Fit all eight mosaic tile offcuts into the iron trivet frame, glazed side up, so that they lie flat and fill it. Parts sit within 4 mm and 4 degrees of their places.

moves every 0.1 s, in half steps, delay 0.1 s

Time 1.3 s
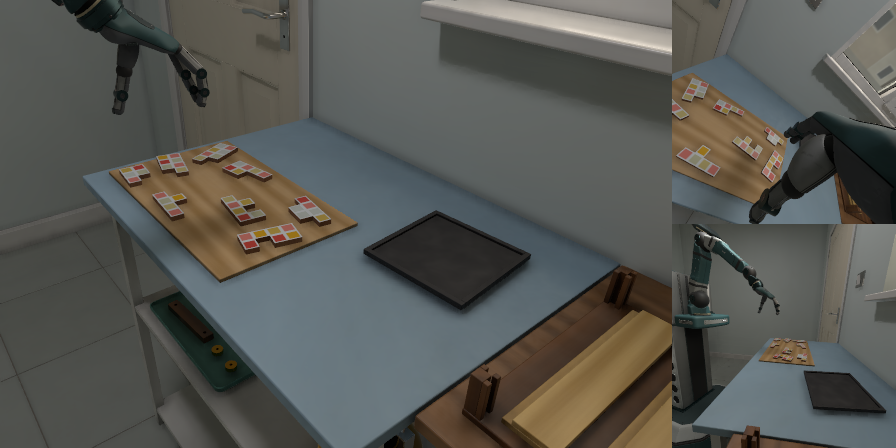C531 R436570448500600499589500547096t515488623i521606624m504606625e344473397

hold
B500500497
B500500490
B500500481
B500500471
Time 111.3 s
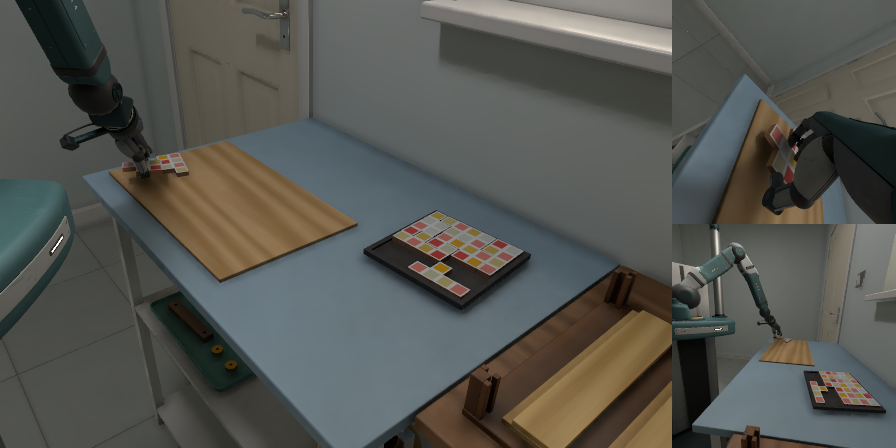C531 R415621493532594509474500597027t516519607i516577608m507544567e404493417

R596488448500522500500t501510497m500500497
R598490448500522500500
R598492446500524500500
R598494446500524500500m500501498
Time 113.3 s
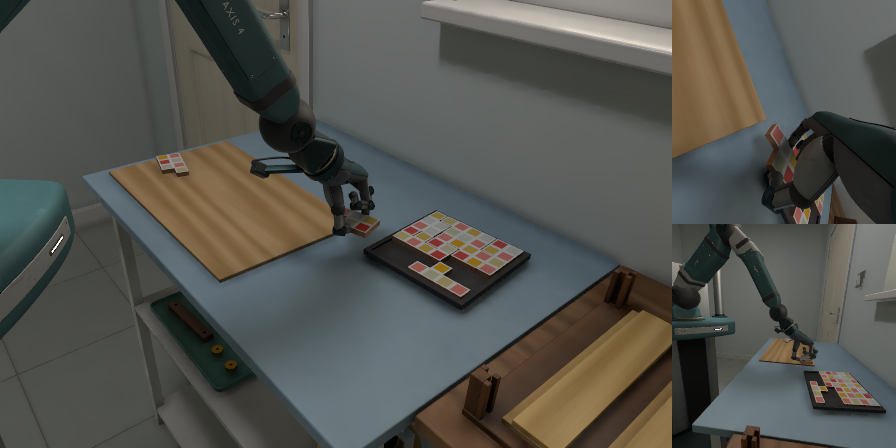C531 R515618438527595482555500584027t517519607i516577608m507545562e445495393

R594506444500516498500
R594508444500516498500
R592510446500516500500
R588512449500514500500
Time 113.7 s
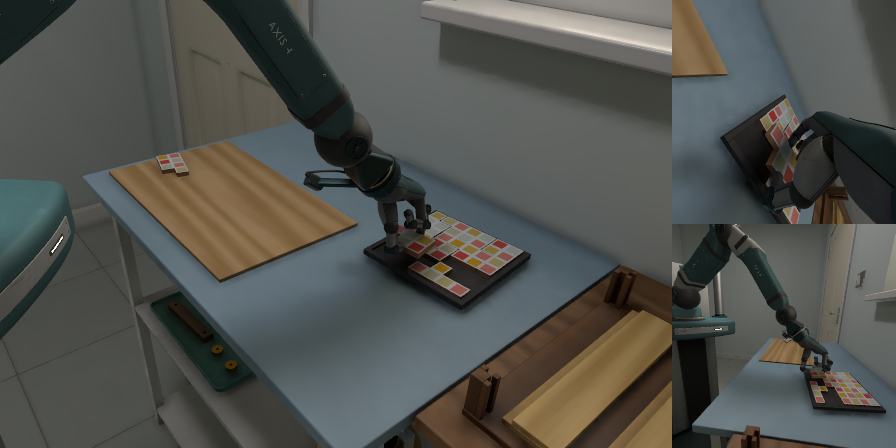C531 R538620425524595478566500575027t517519607i516577608m507545562e457504387

R571516458500510498500
R550516470500506498500
R525510484
hold
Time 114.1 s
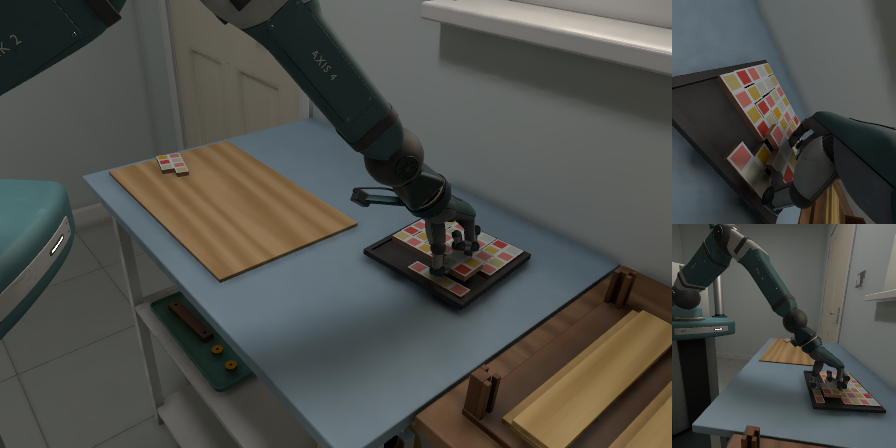C531 R552623418523594476572500570027t517519607i516577608m507545562e462511385

hold
hold
R502502498500500500500
R504506496
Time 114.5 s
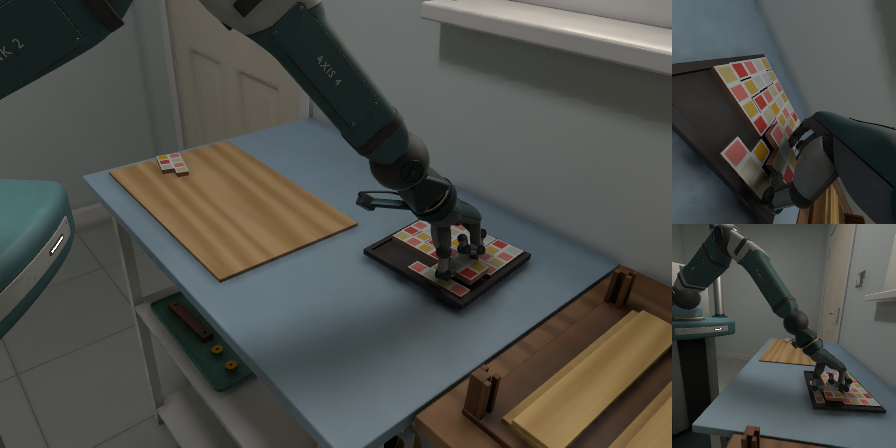C531 R552623417523594476572500570027t517519607i516577608m507545562e463511385

R502508498
R500506500t499510497
R500504500
hold
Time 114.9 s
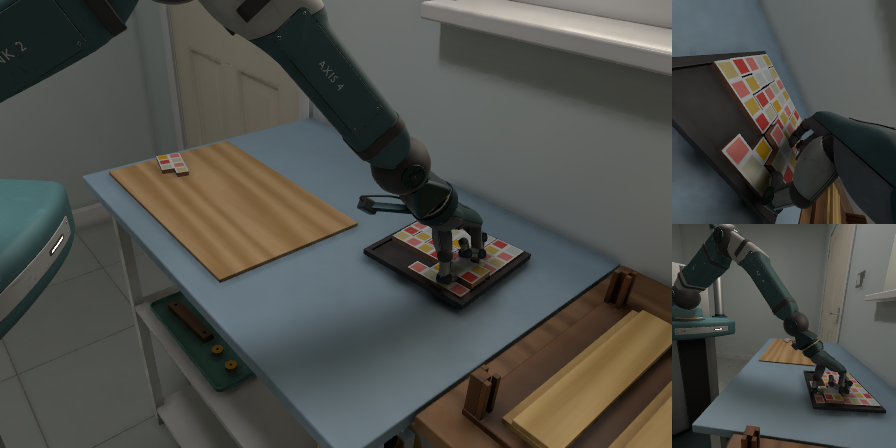C531 R552625417523594476572500570027t517519607i516577608m507545562e463512385

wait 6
R500502498t500505499i501494499
Rt501500500i500499500
Rt500498501i500502501
Rt499498501i499503502
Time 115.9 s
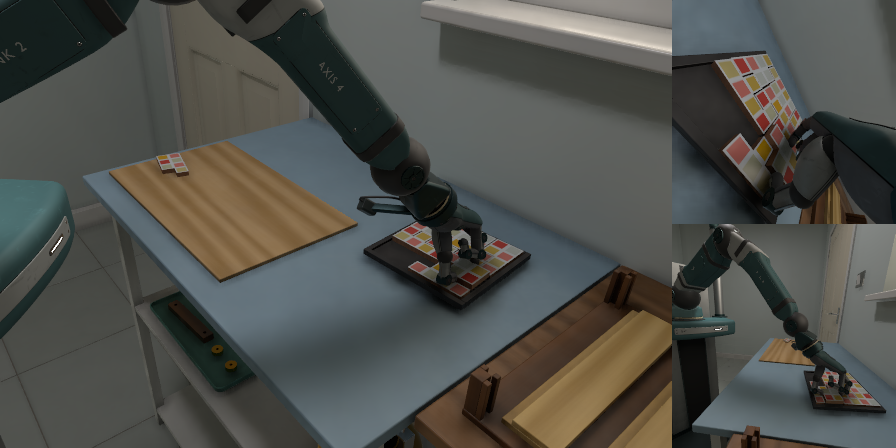C531 R552625417523594476572500570029t517518607i516577608m507545562e463512385

hold
hold
R502502498
R502500498i500502501
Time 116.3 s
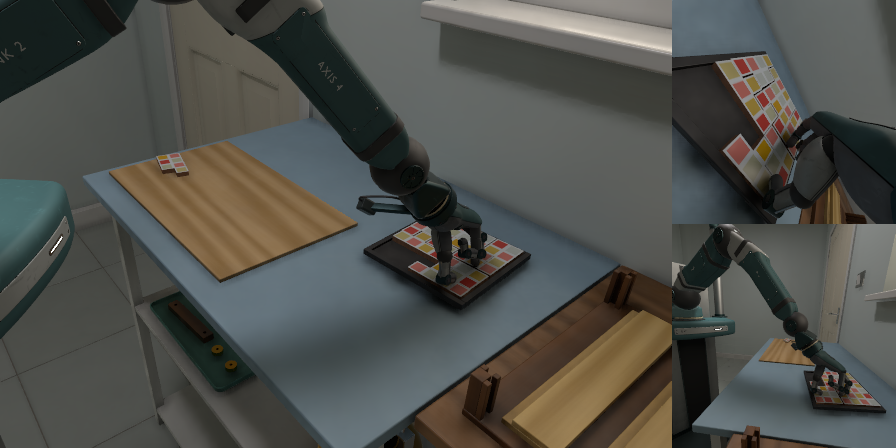C531 R552625417523594476572500570031t515516608i516578609m507545562e463512385

R502490498
R502478498i500503501
R500476500t500499500i500500499m500499503
Rm500499506
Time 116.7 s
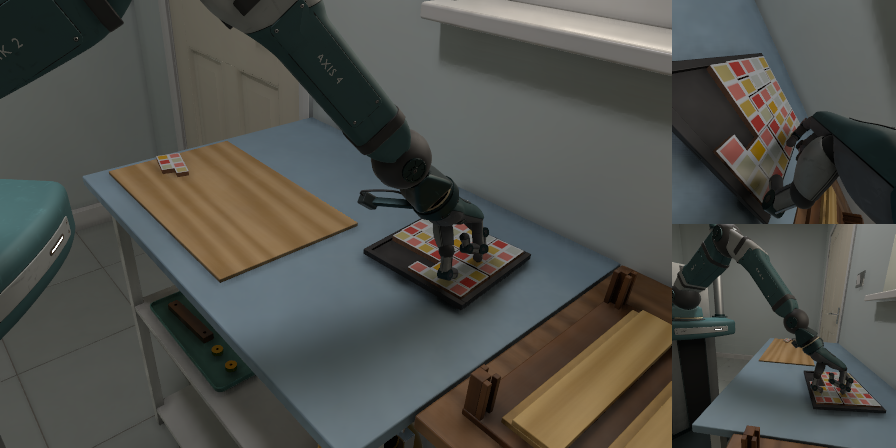C531 R552621417523594476572500570032t515516608i516581610m507545563e462510385

R500498500m500500507
Rm500500506
Rm500500506
hold
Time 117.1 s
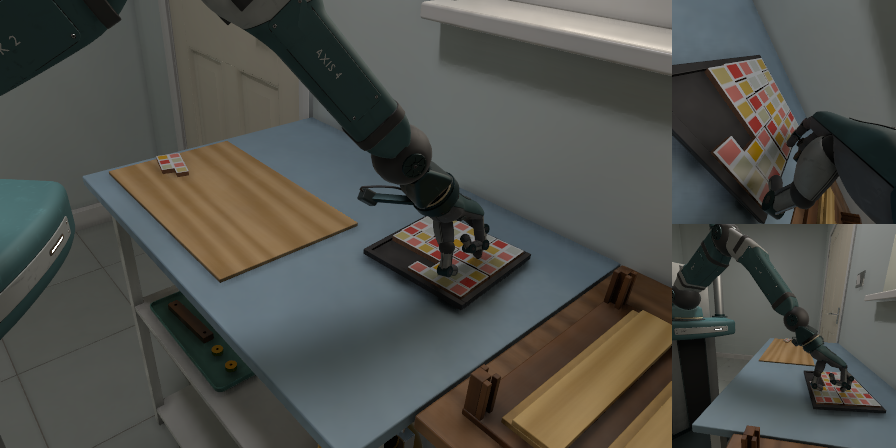C531 R552621417523594476572500570032t515515608i516579609m507544571e462509385

R496496502t500498502i500501502
R477486516504502504500m500500501
R454474532508504505500
R432474550511506509500
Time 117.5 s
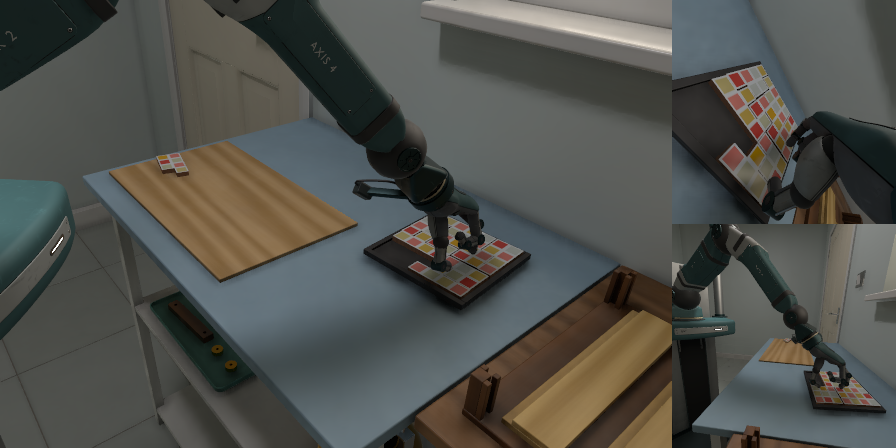C531 R547618420521595479573500569034t515513610i516581611m507544574e459506385

R415480563513506513500
R407486568515506515500
R407490570515508515500
R405494570515508515500
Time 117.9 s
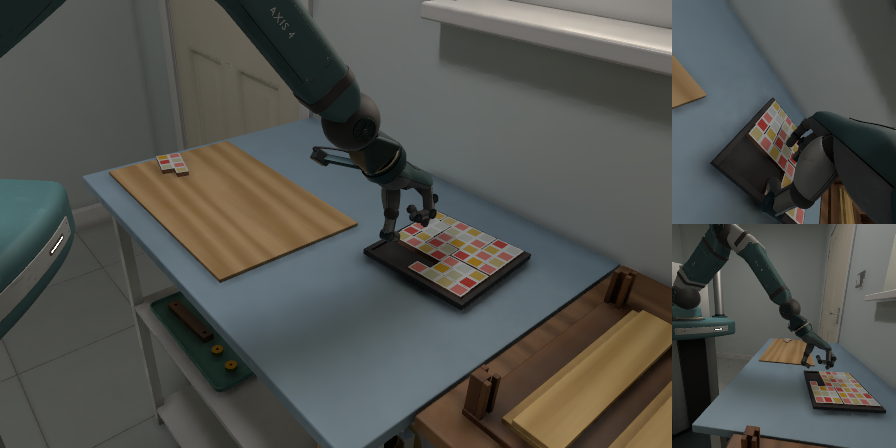C531 R530615433512598487576500566034t515513610i516581611m507544574e452499389

R406494572515506513500
R406496572517506513500
R404498572517506513500
R404498572517506513500
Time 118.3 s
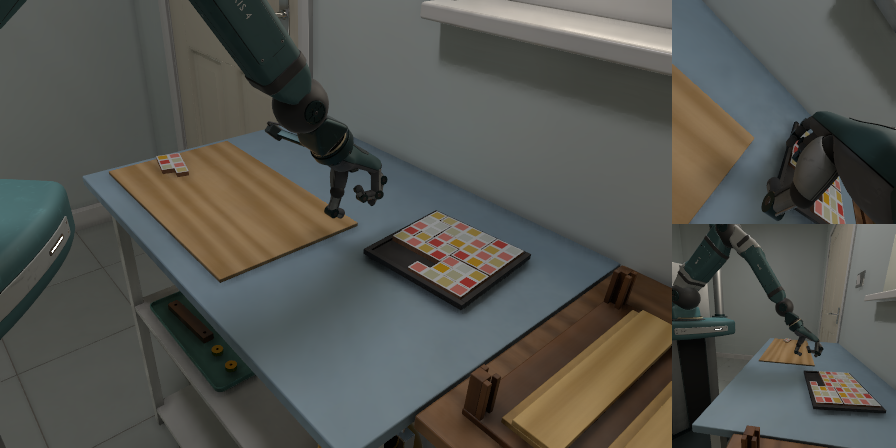C531 R509614448502600499579499561034t515513610i516581611m507544574e443494394

R404500572515506513500
R404500572517504513500
R402502572517504513500
R403502570517502513500
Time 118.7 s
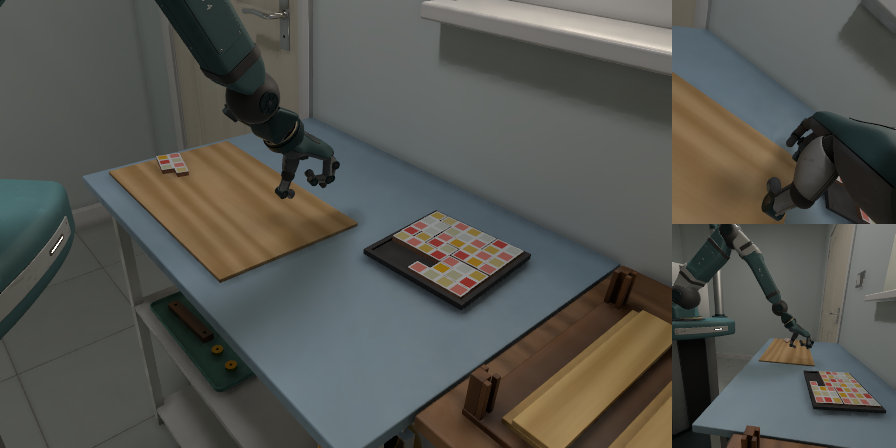C531 R485614465492599513581499558034t515513610i516581611m507544574e433491400

R403502570517502513500
R402504572517500513500
R402506572517498513500
R401506570517498513500
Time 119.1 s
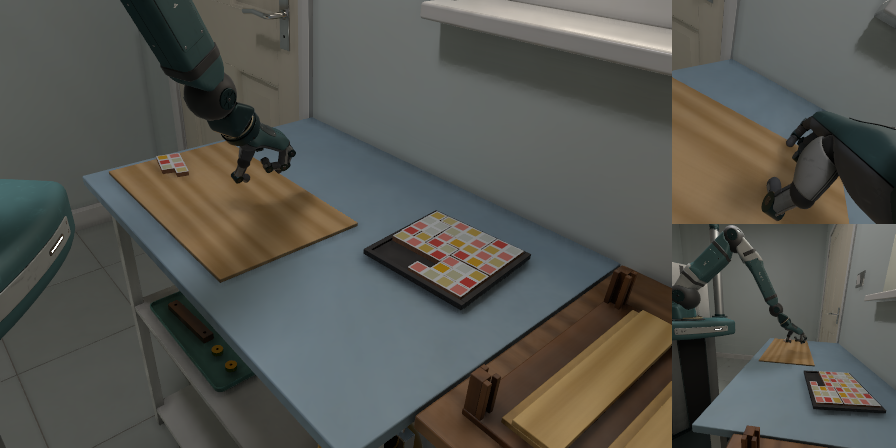C531 R467614478484596523582500558034t515513610i516581611m507544574e427492405

R401508570517498513500
R401508570517496513500
R401510570517496511500
R401512570517494513500
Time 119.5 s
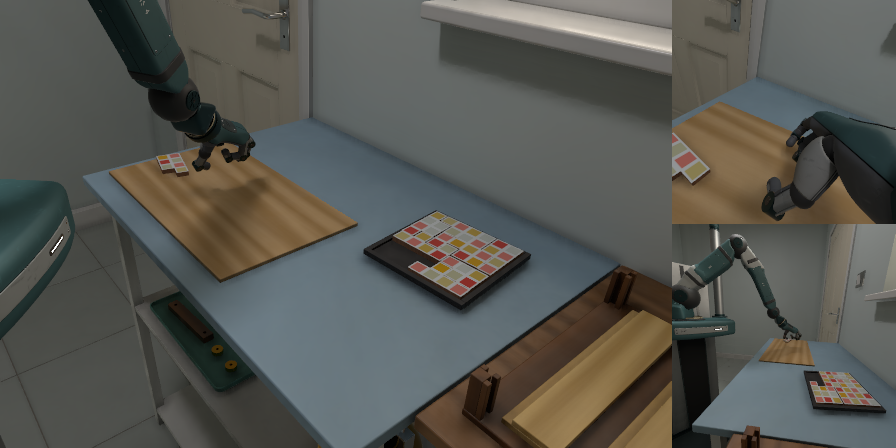C531 R446616494475590534581500559034t515513610i516581611m507544574e420494413

R403512570517494513500
R403518570517494513500
R407522566517494513500
R426526550513494509500
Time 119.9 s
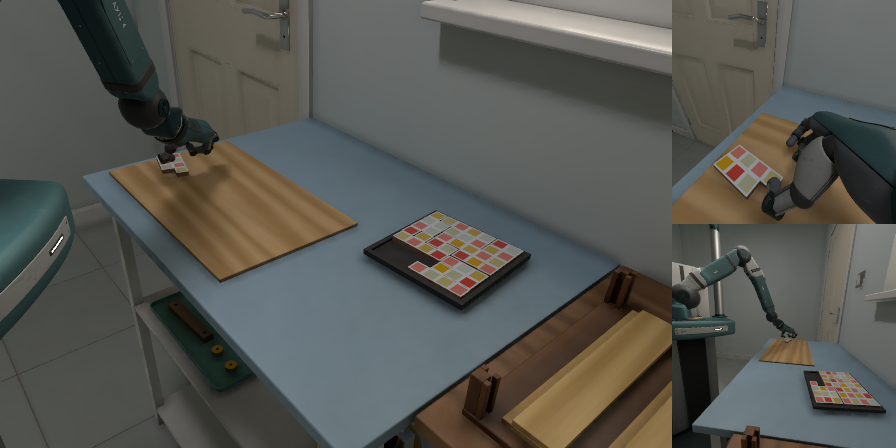C531 R422620511464582545578500563034t515513610i516581611m507544574e410502424

R451528534509496507500
R475518518
hold
R498498500
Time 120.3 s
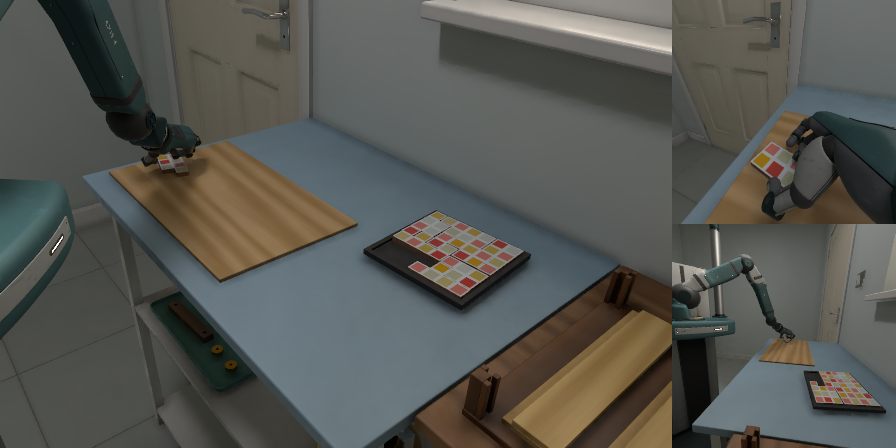C531 R415624515460579547577500564034t515513610i516581611m507544574e408507428

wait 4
R500498500
hold
hold
hold
R502506500
R502514500
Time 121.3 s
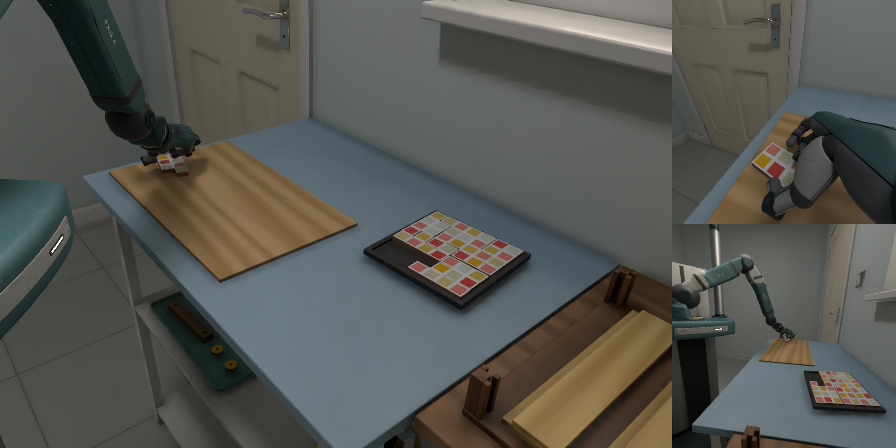C531 R415623515460579547577500564034t515513610i516581611m507544574e408507428

R502518500
R500518500
hold
R500502500
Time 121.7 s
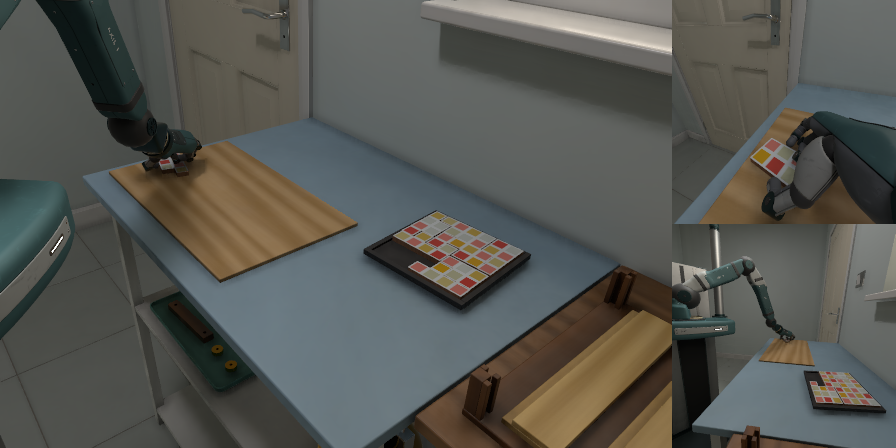C531 R415627515460579547577500564034t515513610i516581611m507544574e408510430

Ri499500500
hold
Rt501505496i501495497
R500500498i501495497
R500500496
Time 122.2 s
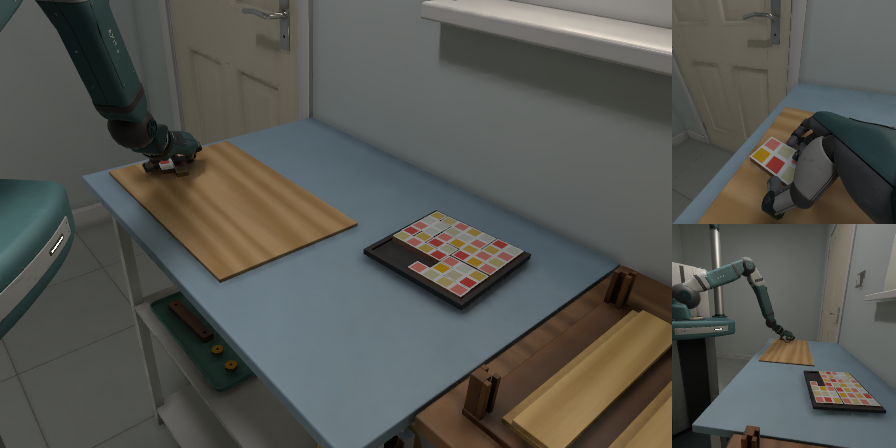C531 R415627515460579547577500564030t516516607i516578609m507544574e408510430

R500500498t499500501i500500501
Rt499501501i500498500m500500499
Rt499504501i500495500m500500497
R500502500498498498500
R500502500489490489500i501495499m500500497
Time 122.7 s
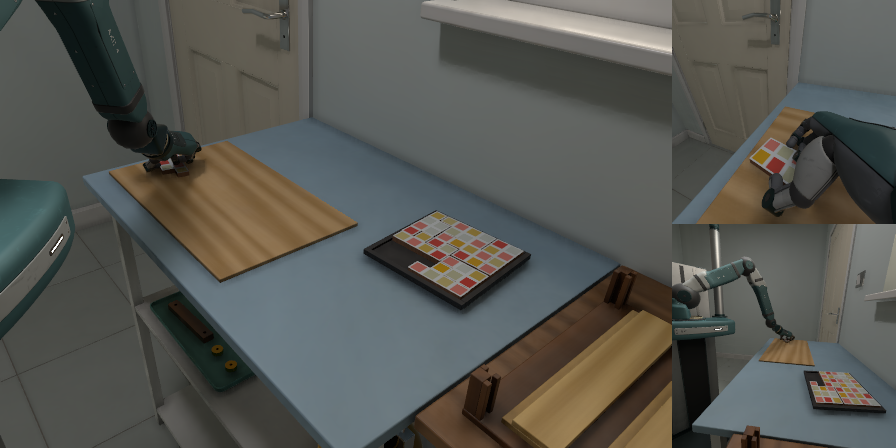C531 R415627515461579547577500564028t516517608i516577609m507544572e408510430

R500502500478478480500t500504499m500500497
R498500500474468472500t499504499m500500497
R498500500471460468500m500500497
R498500502475456466500t499506498i501494497m500500497
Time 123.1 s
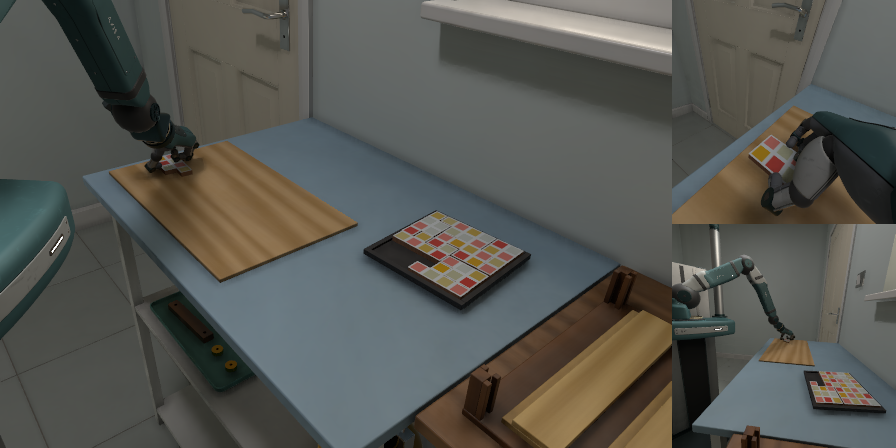C531 R416628514470593523560499580028t517517608i516577609m507544568e408507429

R498500502479454466500
R498500500483452465500m500500497
R498500500485452465500
R498500500489450465500
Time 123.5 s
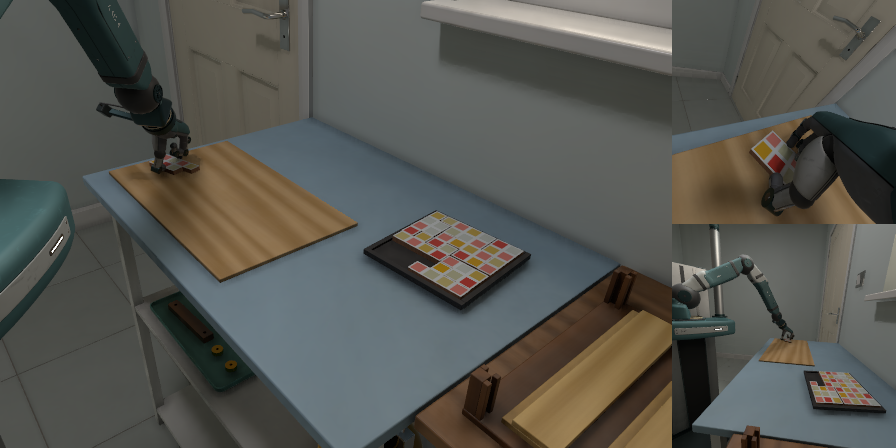C531 R417628514492600503528500596028t517517607i516577607m507544564e407507429

R498500502493450464500m500501498
R500502500497452464500
R500502500499452464500
R498502500501458466500
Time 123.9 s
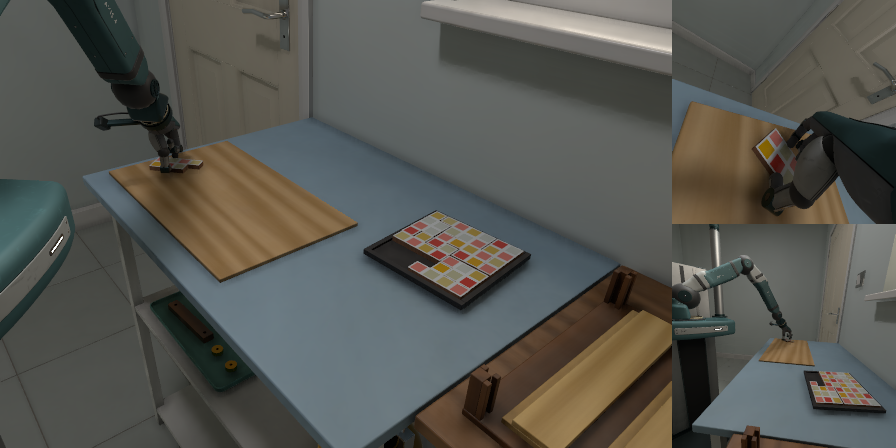C531 R418628514516599501495499600029t517517607i516577607m507545563e406507429

R498502500504466472500
R498502498503480484500
hold
hold
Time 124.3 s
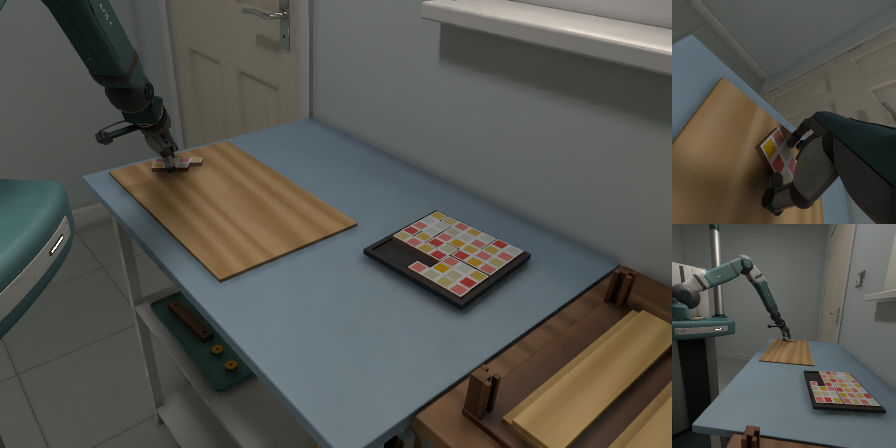C531 R418627514531595509474500597028t517517607i516576607m507545563e405507429

R506504502497516512500t500504499i501496500
R510504501496530522500t500501500i500499500
R508504501497522518500t500499500i499501500
Rt500497501i499503502
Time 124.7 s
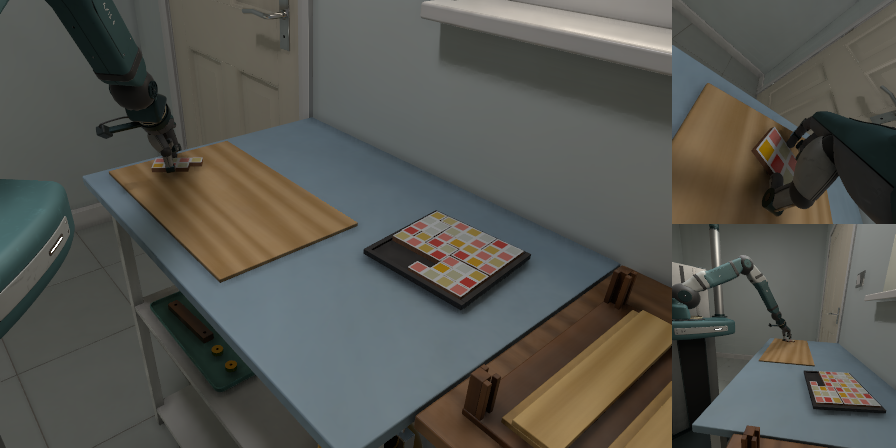C531 R419628514522597503487500599029t516517607i516576607m507545563e406507429

hold
R502502500500502502500
hold
Rm500499505
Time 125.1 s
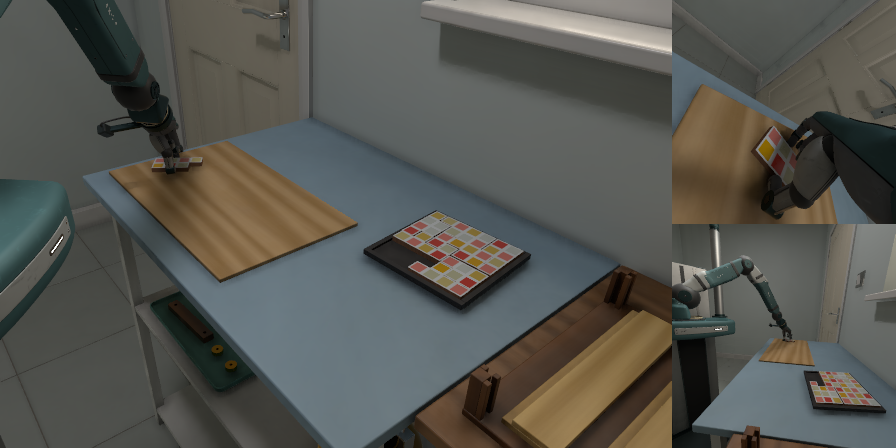C531 R419628514521598503489500599033t516514608i516579608m507545563e406508429

R500500498500500500500t500504498i501495499m499499512
Rt500505498
R502500500i500500499m500500507
R502500500t499501501i500499500
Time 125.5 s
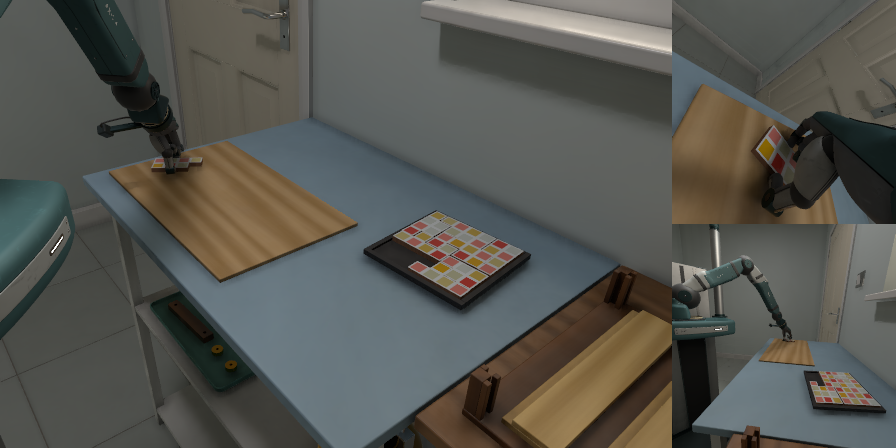C531 R419628514521598503489500599028t516517607i516578608m506544574e406508429

Rt500504500i501494499m500500497
R500494498t500508499i501489497
R502488498t501509498
R515476489500504500500t501512496i502489496m500500497
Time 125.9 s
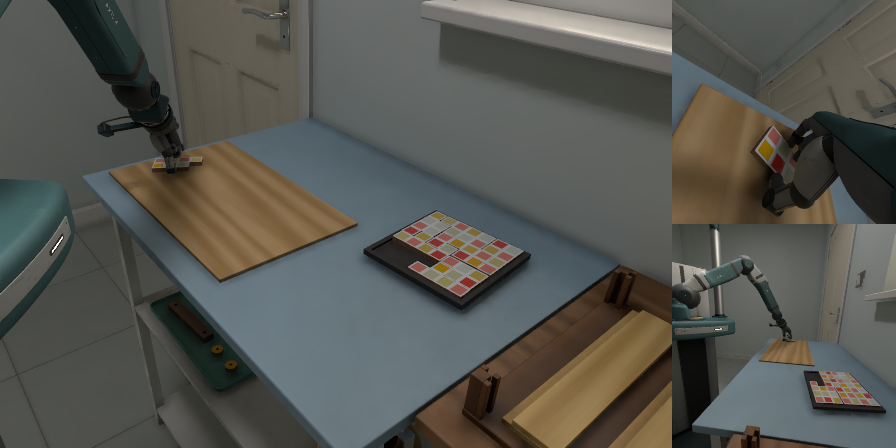C531 R419627514521598503489500599028t516517607i516576608m506544571e406507429

R534466475500508500500t501512497m500500497
R557466457500512500500m500500497
R574472444500516500500m500500497
R583480437500518500500
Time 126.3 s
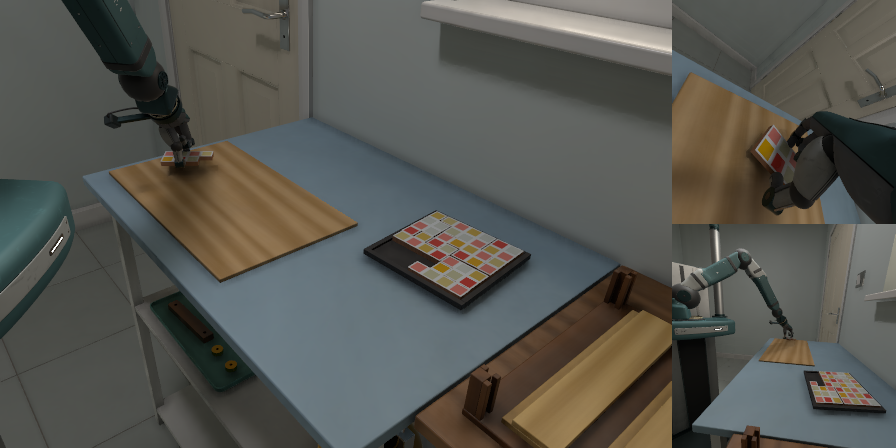C531 R431621505521598501498499600027t516518607i517576608m506544568e410500422

R587484437500518500500m500500497
R587488437498520500500
R587492435498520500500m500500497
R589492435500520500500
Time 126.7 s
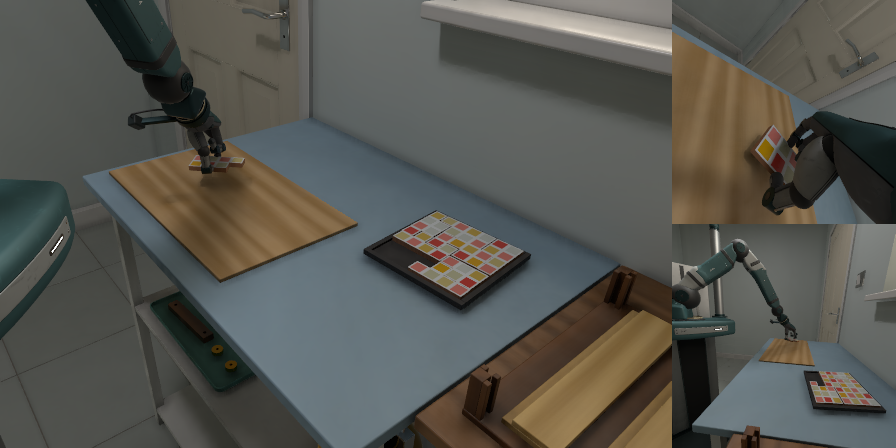C531 R449618492521598498512500599027t516518607i517576608m506544565e418495415

R591494432500520498500
R591496432500522498500m500501499
R589498435500522500500
R589498433498522500500
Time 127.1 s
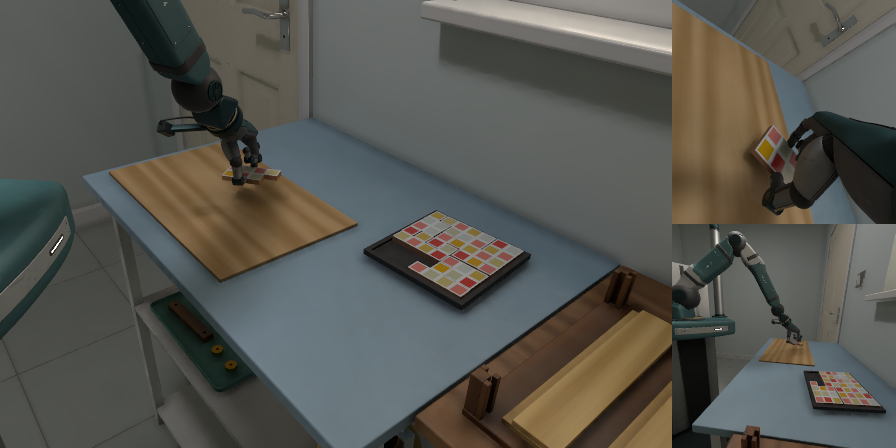C531 R468617478520598495529499596028t516518607i517576608m506545563e425493409

R589498433498522500500
R591498432500522498500
R591500432500522498500
R591502432500522500500
